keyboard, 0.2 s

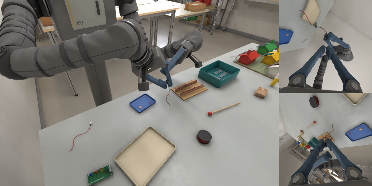R 101 330 429, 56 78 28, -83 55 10, 5. L 103 312 492, -62 17 -76, 18 -91 -36, 3. Camera 1327, -1 66 75, 100 1 0

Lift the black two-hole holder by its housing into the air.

R> d3 r2 w4 x5 L> x3
